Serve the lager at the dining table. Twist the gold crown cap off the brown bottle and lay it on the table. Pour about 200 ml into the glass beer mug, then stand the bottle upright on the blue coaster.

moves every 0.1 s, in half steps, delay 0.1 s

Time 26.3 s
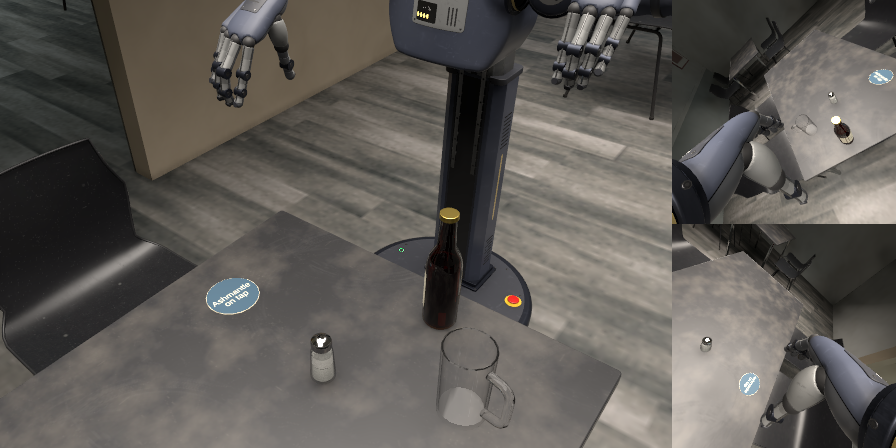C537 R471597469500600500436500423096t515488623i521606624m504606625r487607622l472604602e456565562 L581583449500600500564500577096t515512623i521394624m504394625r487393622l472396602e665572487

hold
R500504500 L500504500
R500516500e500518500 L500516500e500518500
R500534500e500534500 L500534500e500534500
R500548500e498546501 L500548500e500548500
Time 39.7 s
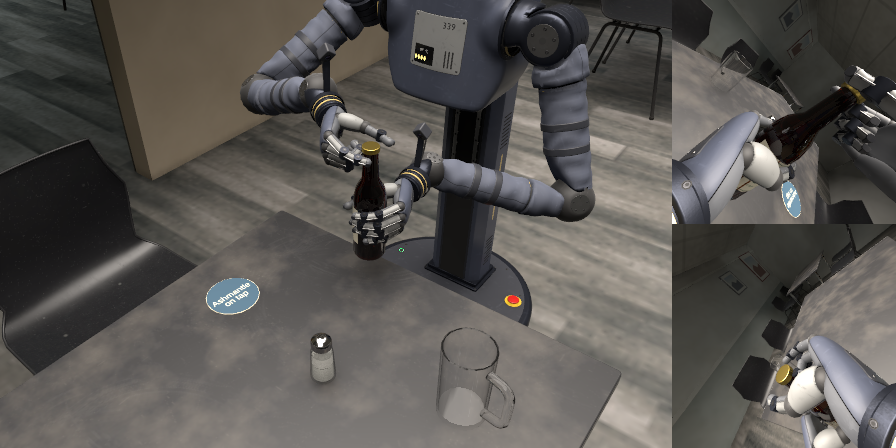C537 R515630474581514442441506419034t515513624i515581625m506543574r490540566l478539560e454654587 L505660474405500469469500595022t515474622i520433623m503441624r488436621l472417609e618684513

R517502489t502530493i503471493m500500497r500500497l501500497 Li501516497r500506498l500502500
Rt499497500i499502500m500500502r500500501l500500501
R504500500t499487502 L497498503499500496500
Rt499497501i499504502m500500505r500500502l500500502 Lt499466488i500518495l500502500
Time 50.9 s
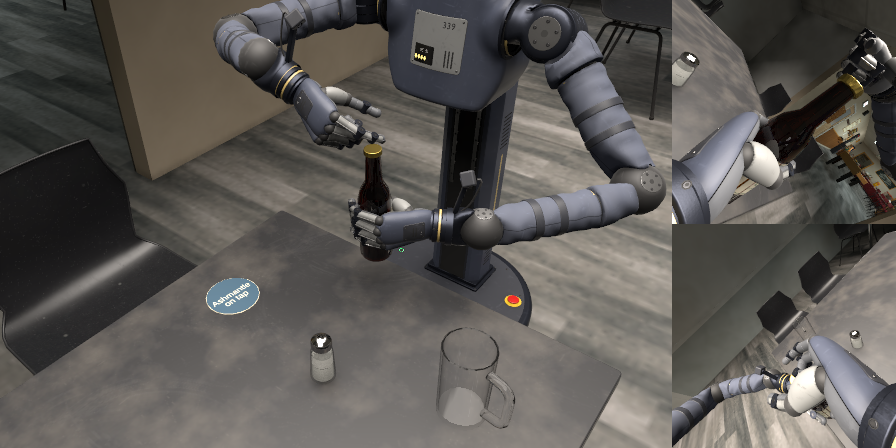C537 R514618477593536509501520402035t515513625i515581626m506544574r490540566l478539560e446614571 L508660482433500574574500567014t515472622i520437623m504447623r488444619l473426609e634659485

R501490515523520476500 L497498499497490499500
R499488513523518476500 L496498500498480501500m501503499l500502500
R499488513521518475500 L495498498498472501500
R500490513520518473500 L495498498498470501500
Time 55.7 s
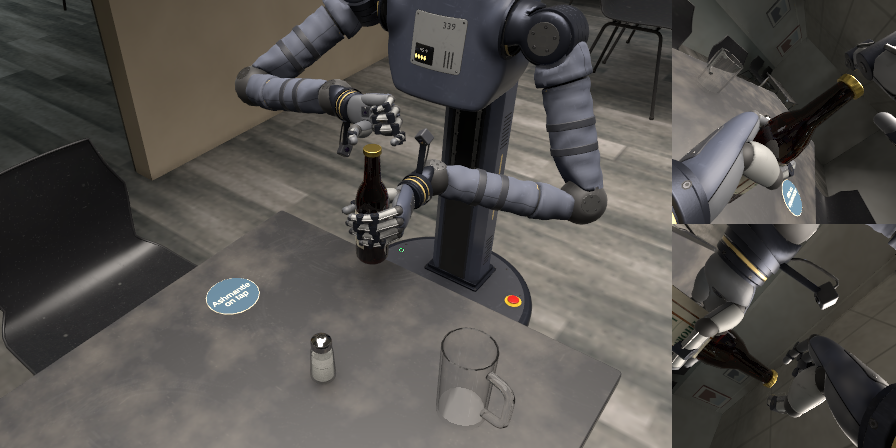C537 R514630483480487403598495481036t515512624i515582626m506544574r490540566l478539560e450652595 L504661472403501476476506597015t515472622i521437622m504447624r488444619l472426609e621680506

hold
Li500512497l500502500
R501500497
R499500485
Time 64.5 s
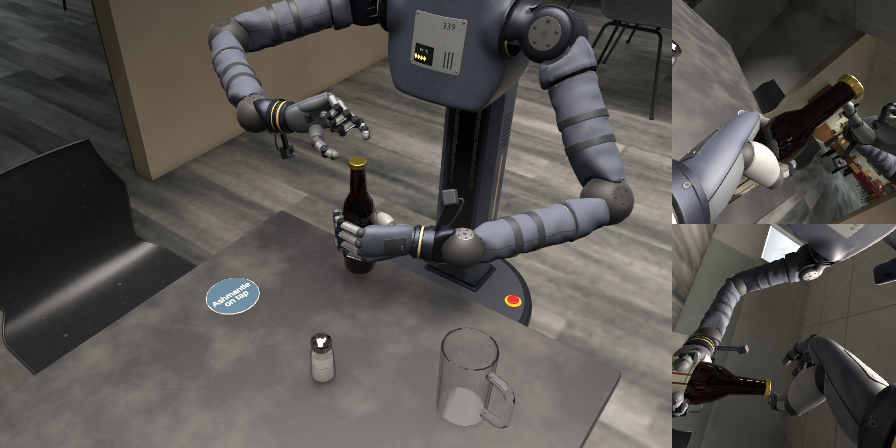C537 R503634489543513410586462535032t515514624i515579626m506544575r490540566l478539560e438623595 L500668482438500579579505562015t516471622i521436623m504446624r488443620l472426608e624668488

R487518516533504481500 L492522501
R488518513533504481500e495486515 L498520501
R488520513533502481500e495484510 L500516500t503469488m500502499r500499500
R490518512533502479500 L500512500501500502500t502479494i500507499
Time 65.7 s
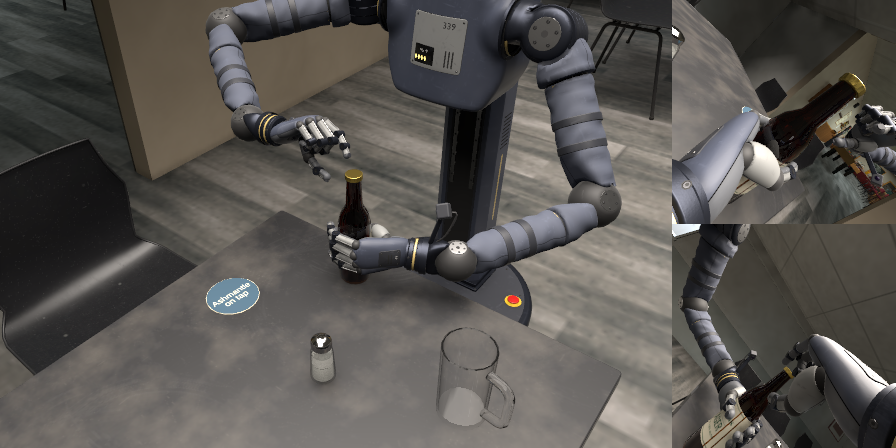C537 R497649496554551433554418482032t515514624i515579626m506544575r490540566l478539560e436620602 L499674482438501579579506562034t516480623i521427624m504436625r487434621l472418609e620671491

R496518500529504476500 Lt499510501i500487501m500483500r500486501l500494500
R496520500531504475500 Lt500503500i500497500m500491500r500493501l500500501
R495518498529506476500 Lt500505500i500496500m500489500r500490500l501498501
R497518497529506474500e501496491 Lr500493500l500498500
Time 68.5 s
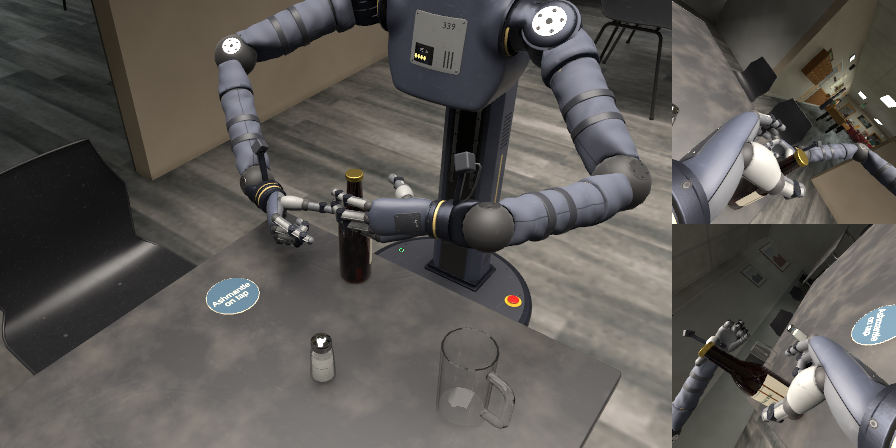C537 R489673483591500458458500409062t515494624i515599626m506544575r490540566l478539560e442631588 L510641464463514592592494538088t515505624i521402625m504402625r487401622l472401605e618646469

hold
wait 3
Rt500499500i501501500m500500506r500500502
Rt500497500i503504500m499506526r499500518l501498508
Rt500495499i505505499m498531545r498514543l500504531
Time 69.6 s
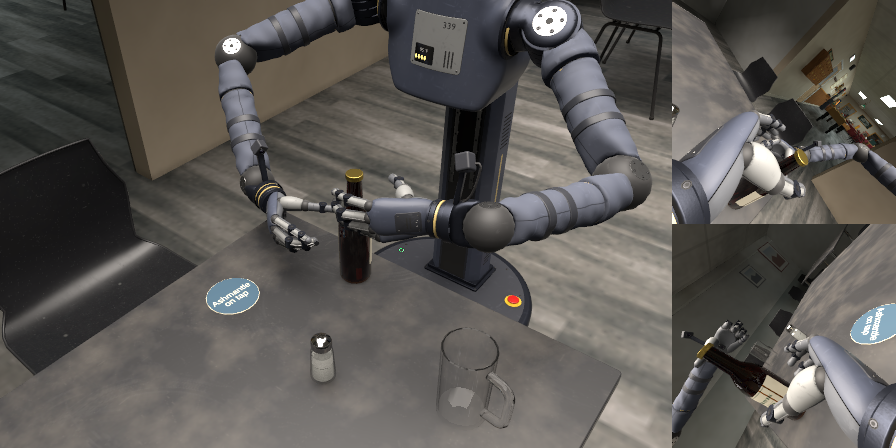C537 R488673483591500458458500409096t515488623i521606624m504597626r487589624l472582611e442631588 L510641464463514592592494538088t515505624i521402625m504402625r487401622l472401605e618646469

Rr500512498l501511495
Rm500504499l501507496
Rr500503499 Lt501501500i499498500m500510499r500503500
Lt501504500i497496499m500529491r500521497l501512504
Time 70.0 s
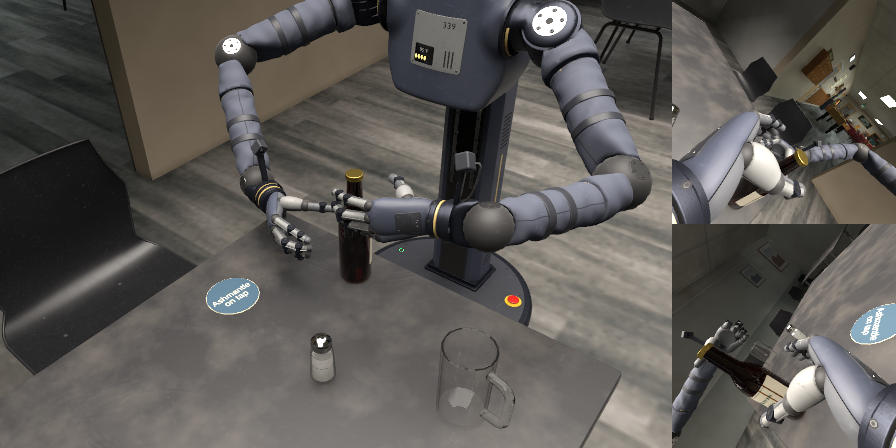C537 R488673483591500458458500409096t515488623i521606624m504606626r487606622l472601604e442631588 L510641464463514592592494538088t515505624i521402625m504402625r487401622l472401605e618646469

Lt500506500i495494499m501548470r502552476l505542500
Lt500506499i495495498m502542456r502552456l507559477
Lr499533451l505545454
Lr500510468l501517458
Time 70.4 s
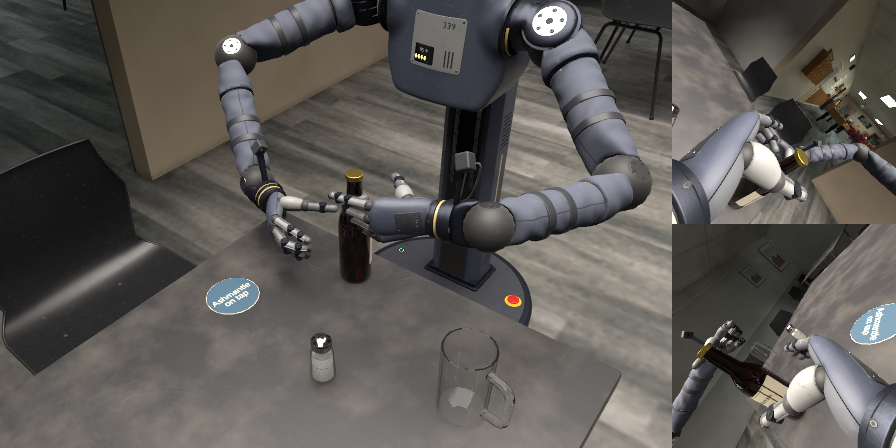C537 R488673483591500458458500409096t515488623i521606624m504606625r487607622l472602604e442631588 L510641464463514592592494538073t515510623i517395624m505450596r489450599l477443604e618646469

Lm501502493l500501478
Lm500501494r501500496l500498494
Ll501500496
Lm500500498l501499497
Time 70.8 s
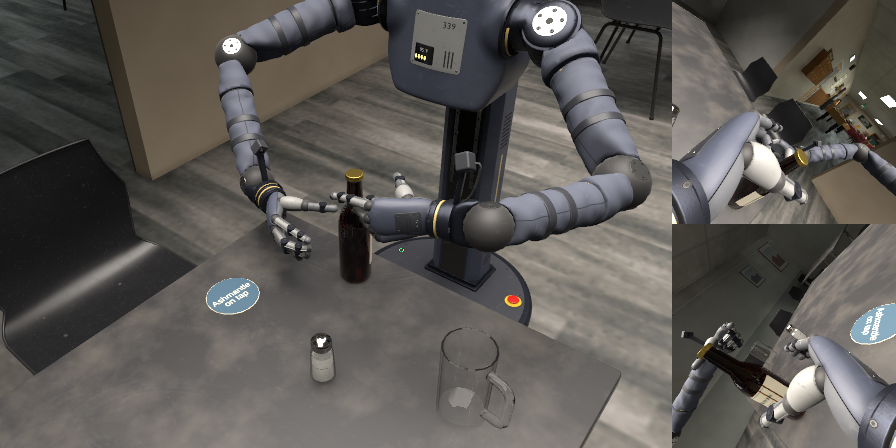C537 R488673483591500458458500409096t515488623i521606624m504606625r487607622l472602604e442631588 L510641464463514592592494538069t515512623i515399625m506457575r490460567l478461562e618646469

hold
hold
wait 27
R517500494t500504501i500495501m500494500r500495500l500497501 L499500503t500487501i500507500
R534500487 L498500505t500483501i500511500
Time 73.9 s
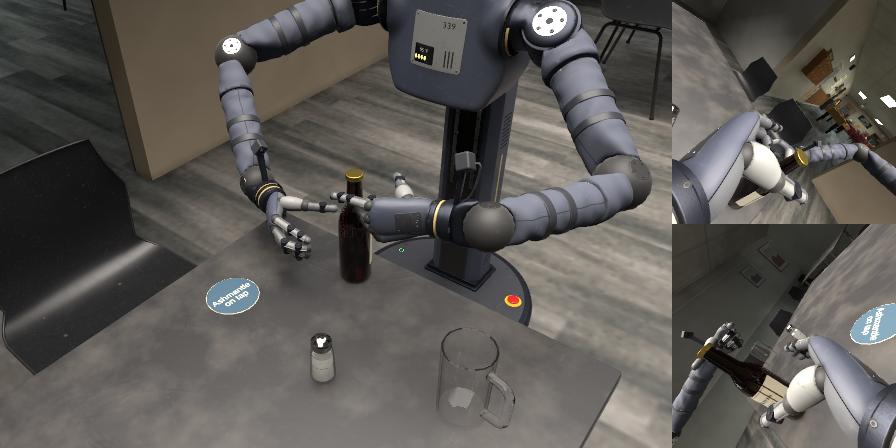C537 R489673483591500458458500409096t515488623i521606624m504606625r487607622l472601604e442631588 L510641464463514592592494538069t515512623i515399625m506456574r490460566l479461560e618646469

R549502482t500506501i500494501m500494500r500495500 L498502507t500485501i500511500
R552500478t500506501m500499500r500496500 L498502507t500487500i500511500
R554500478t500513502i500494501m500498500 L498500507t500493500i500505500
R552500478t500505501i500497500m500498500r500493500l499500500e518520478 L498500507t500494500i500505500
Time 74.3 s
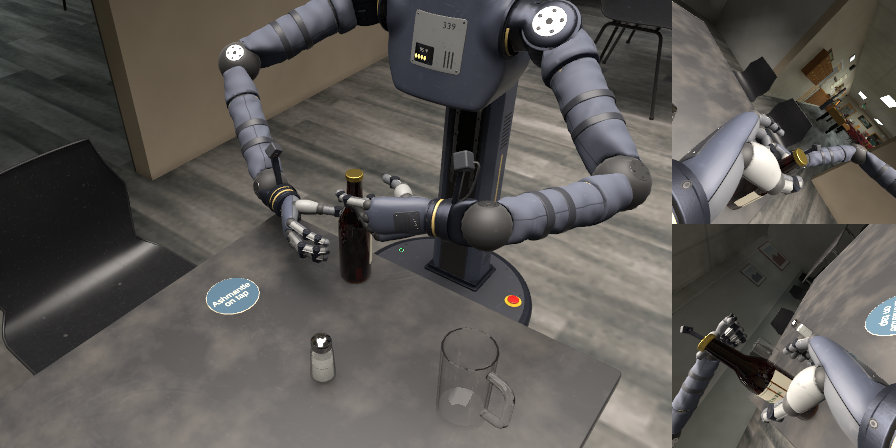C537 R499673479591500458458500409089t515496625i521599625m504600625r488600622l473595607e445636584 L509641465463514592592494538042t515492624i515413626m506456574r490460567l479461560e618646469

R550500479t500518501i500490501m500493500l499499500e518518478 L500502506t500497500
R543498479t500501498i500495499m500493500r500494500l499495502 L500502506t501487499i501512499m500500498r500500498l500500498
R537500484t500504498i500490499m500488500r500490500l500494502 L500500506t500498500i500504500m500500499r500500499l500500499
R531500486t500496498i500498499m500495500r500495500l500495501 L498500505t500502500i500499500m500500501l500501500
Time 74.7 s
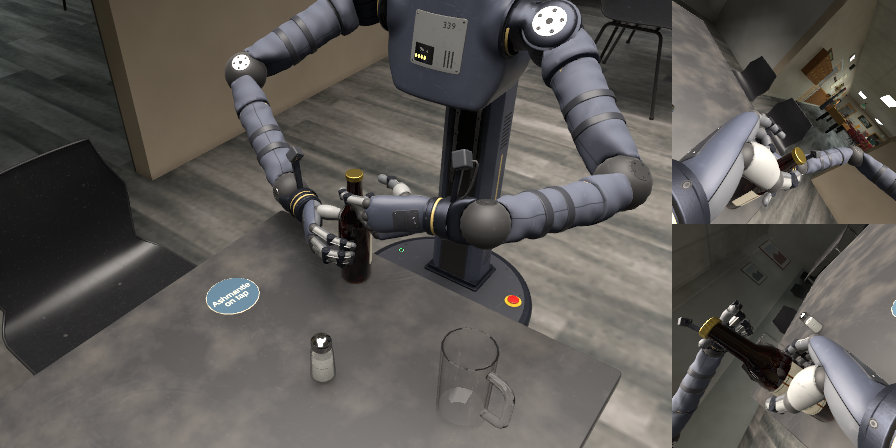C537 R509673474591500458458500409069t515508625i521590626m504593625r488593622l473590609e449640580 L509641466463514592592494538029t516483624i516422625m506456573r490460565l479461559e619646470

R518500491t500503500i500495500m500495500r500495500l500499500 L498500505m500500501r500500501l500500501
Rt500505500i500494500m500495500r500495500l499504499 L500500506
Rt500506500i500494500 L501500504
Rt500505500i500495500m500495500r500495500
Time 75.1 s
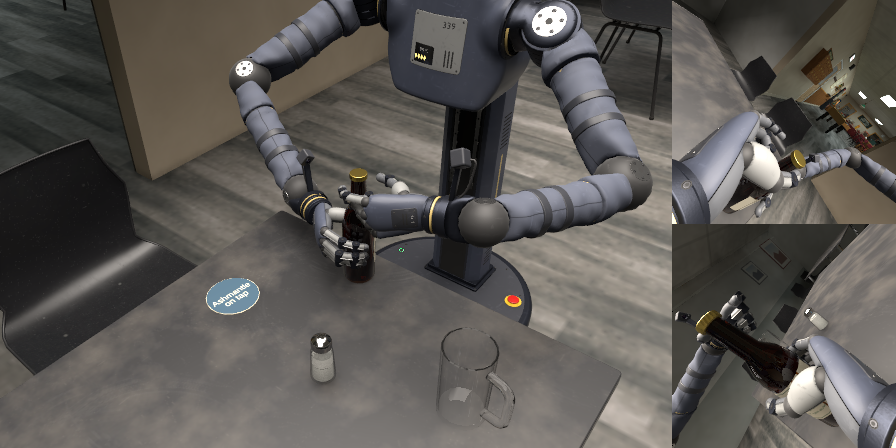C537 R512673472591500458458500409062t515508624i521584625m504586625r488586622l474585610e450641579 L509642467463514592592494538036t515488624i515418625m506456574r490460566l479461560e619647470

Rt500505500i500495500m500495500r500495500
Rt500505500i500495500m500495500r500495500
Ri500495500m500495500r500495500
Rt500499500i500495500m500495500r500495500
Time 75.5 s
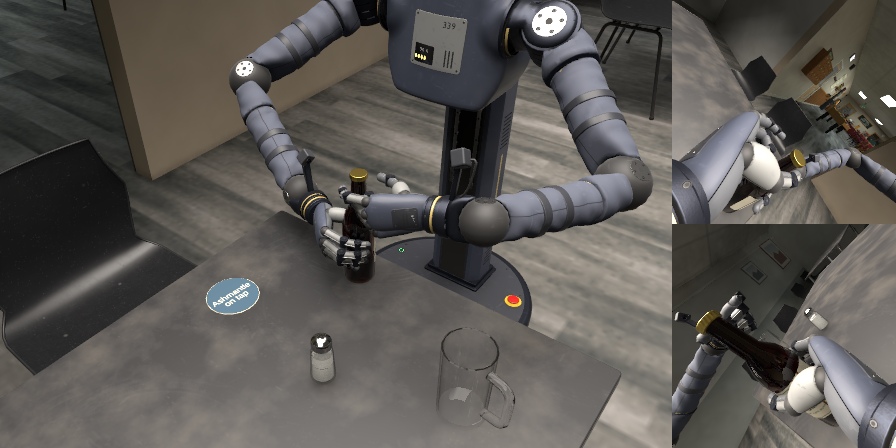C537 R512673472591500458458500409049t515514624i521577625m504580625r488579622l472590609e450641579 L509642467463514592592494538036t515488624i515418625m506456574r490460566l478461560e619647470

Rt500498500i500495500m500495500r500495500
R497500499i500496500m500495500r500495500
Ri500496500m500495500r500495500
Ri500496500m500495500r500495500
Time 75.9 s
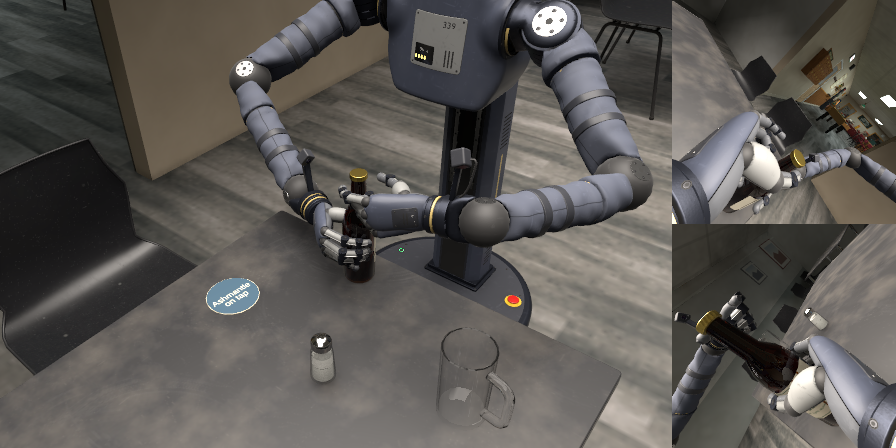C537 R512673472591500458458500409044t515513624i521571625m504574625r488573622l472590609e450641579 L509642467463514592592494538036t515488624i515418625m506456574r490460566l478461560e619647470

Ri500496500m500495500r500495500
Ri500501500m500495500r500495500
Rt500498500i500517500m500514500r500513500l500498500
Ri500519499m500516500r500517500
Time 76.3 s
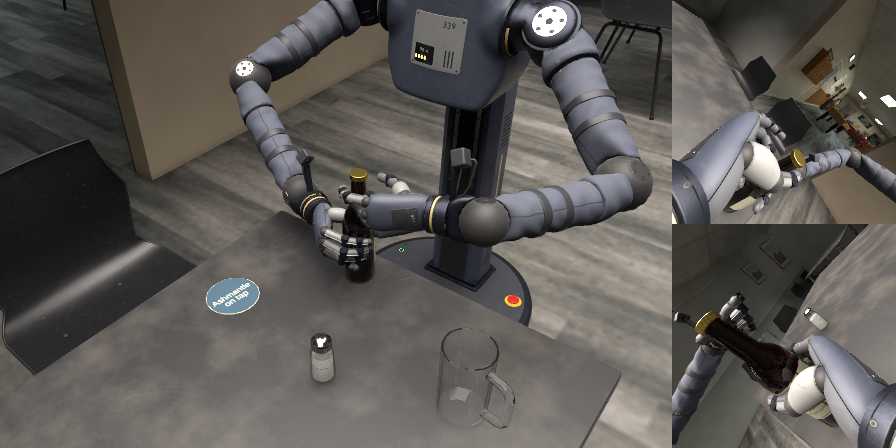C537 R512673472591500458458500409041t515512624i521569625m504567625r488567622l472590609e450641579 L509642467463514592592494538036t515488624i515418625m506456574r490460566l478461560e619647470

Rt500498501i500513500
Rt500499500i500502500l500498500
hold
Ri500498500
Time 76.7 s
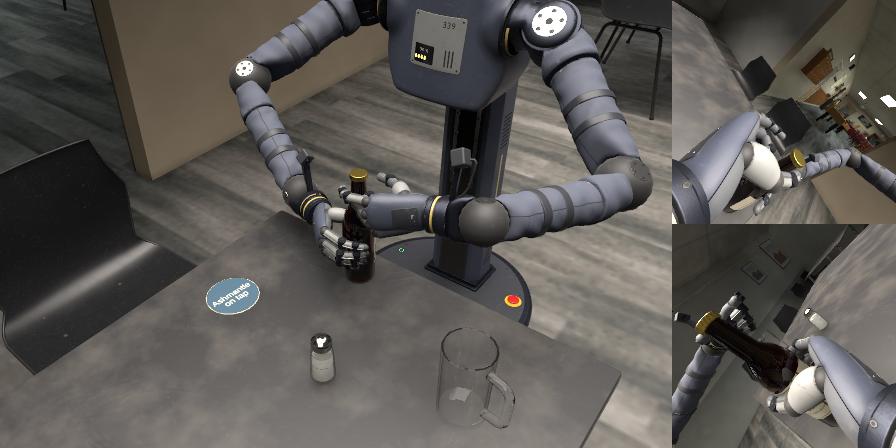C537 R512673472591500458458500409059t515510624i521585625m504583625r488584622l473586609e450641579 L509641467463514592592494538036t515488624i515418625m506456574r490460566l478461560e619647470

R504500499
R509500496i500499500
R515500494t500501500i500498500m500499500r500499500l500499500
R515500494
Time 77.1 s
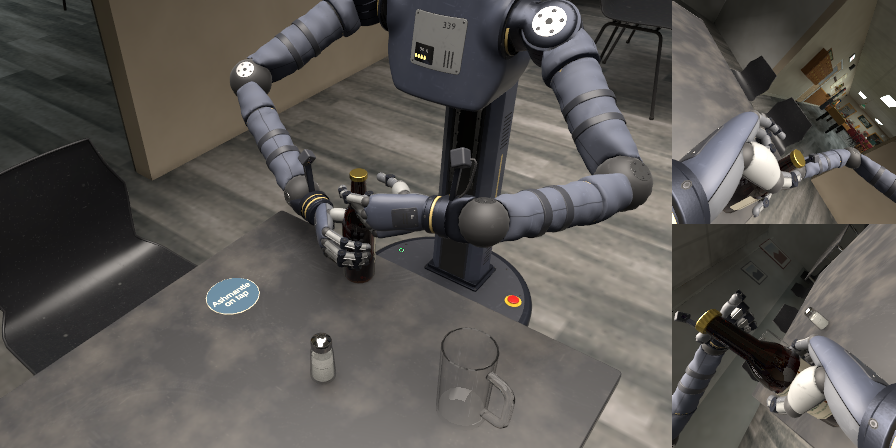C537 R513673472591500458458500409058t515511624i521584625m504583625r488584622l473586609e450641579 L509641467463514592592494538036t515488624i515418625m506456574r490460566l478461560e619647470

R511500494
hold
R502498499
Rt500504500i500496500m500496500r500496500l500496500
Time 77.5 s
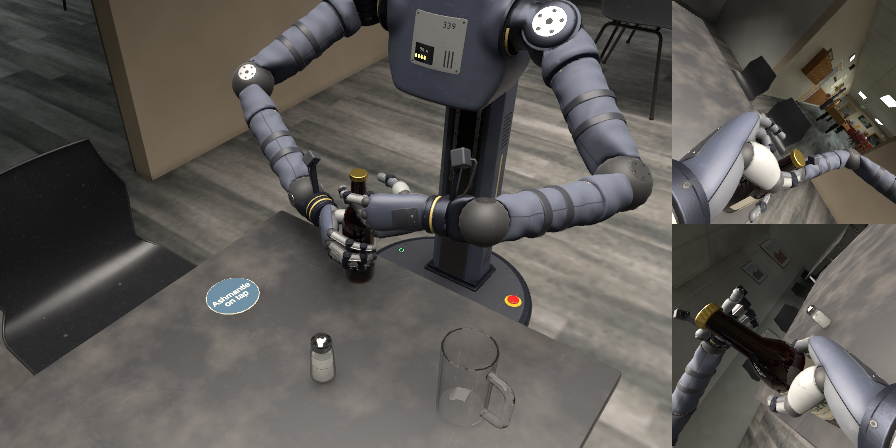C537 R515674471591500458458500409056t515511624i521582625m504583625r488583622l473585609e451643578 L509642467463514592592494538036t515488624i515418625m506456574r490460566l478461560e619647470

Rt500505500i500495500m500495500r500495500l500495500
Rt500505500i500495500m500495500r500495500
Rt500499500i500495500m500495500r500495500l500496500
Ri500495500m500495500r500495500l500495500
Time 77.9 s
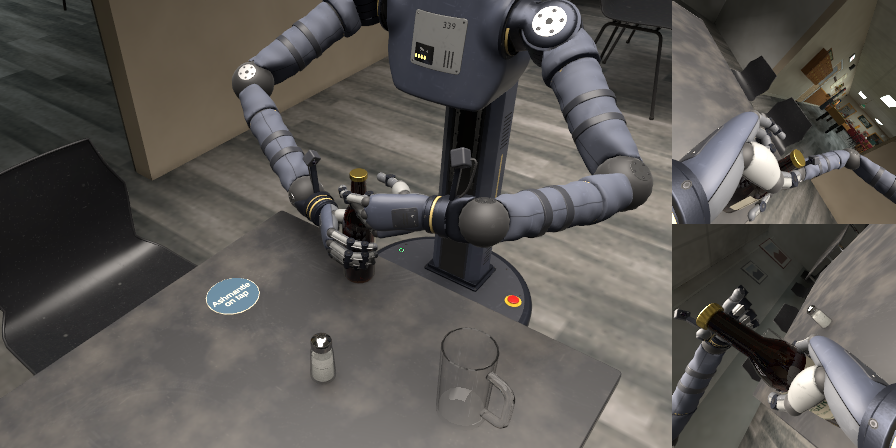C537 R515673471591500458458500409047t515515624i521577625m504578625r488578622l473580609e451643578 L509641467463514592592494538036t515488624i515418625m506456574r490460566l478461560e619647470

Ri500495500m500495500r500495500
Ri500495500m500495500r500495500l500496500
Ri500495500m500495500r500495500l500495500
Ri500495500m500495500r500495500
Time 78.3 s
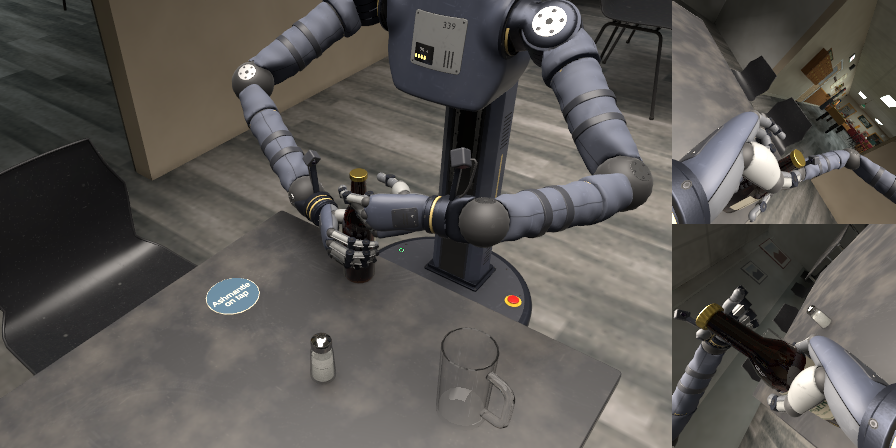C537 R515673471591500458458500409042t515513624i521570625m504570625r488571622l473574609e451643578 L509641467463514592592494538036t515488624i515418625m506456574r490460566l478461560e619647470

Ri500495500m500495500r500495500l499500500
Ri500495500m500495500r500495500l500502500
Ri500495500m500495500r500495500
Ri500495500m500495500r500495500
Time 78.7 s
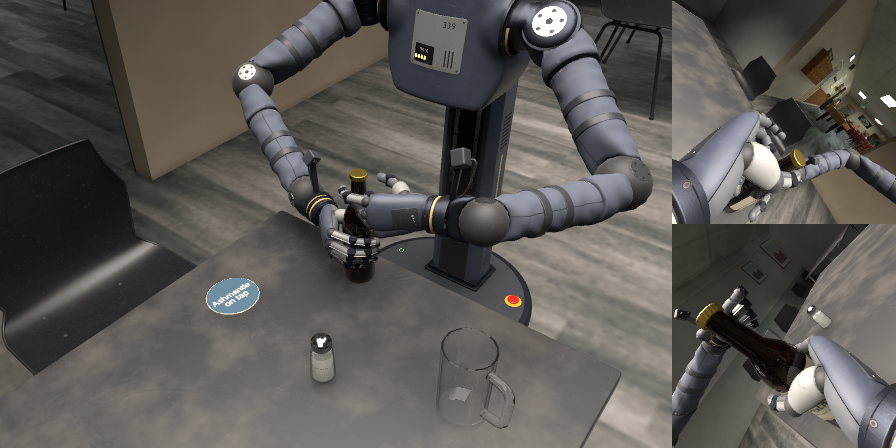C537 R515673471591500458458500409037t515513624i521564626m504564625r488565622l473574609e451643578 L509641467463514592592494538036t515488624i515418625m506456574r490460566l478461560e619647470

Ri500500499m500495500r500495500
Ri500501500m500495500r500495500
Rm500495500r500495500
Rm500495500r500495500
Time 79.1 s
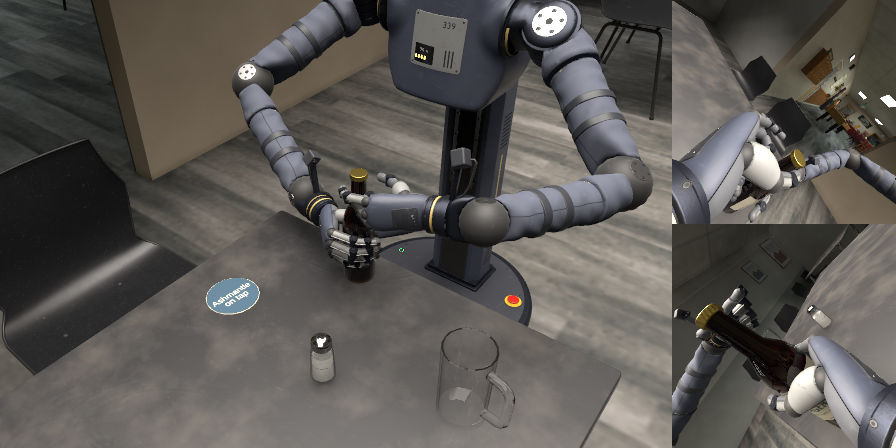C537 R515673471591500458458500409034t515513624i521564625m504559625r488559622l473574609e451643578 L509641467463514592592494538036t515488624i515418625m506456574r490460566l478461560e619647470

Rm500495500r500495500
Rm500495500r500499500
Rt500512499i500495499m500498499r500498499
Rt502529495i499486496m500496497r500496498l500499500
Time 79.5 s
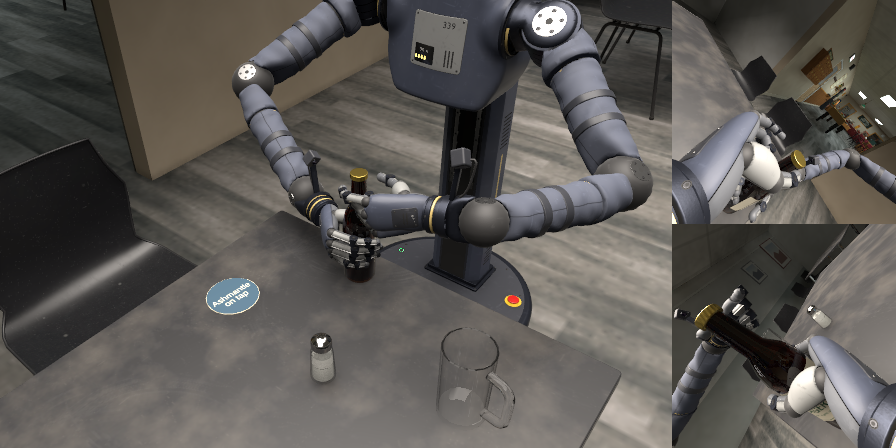C537 R515673471591500458458500409031t515512624i521565626m504553626r488556622l473574609e451643578 L509641467463514592592494538036t515488624i515418625m506456574r490460566l478461560e619647470

Rt504543487i499479492m500492495r500495498l500498500
Rt504542485i499478491m501492495r501493497
Rt503538486r501493497l500497500
Rt502535487i500482493r501493497l500497500
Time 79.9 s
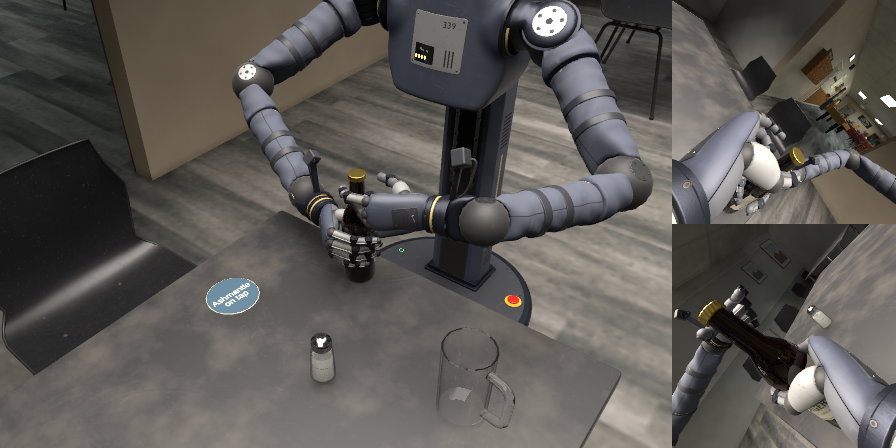C537 R515673471591500458458500409013t517524622i520558623m505547621r488554621l472573609e451643578 L509641467463514592592494538036t515488624i515418625m506456574r490460566l478461560e619647470

Ri500483494m500497499r501494498l500497500
Rr501495498l501497500
Rt501537487i499485495r501496499 L499500503
L494502517
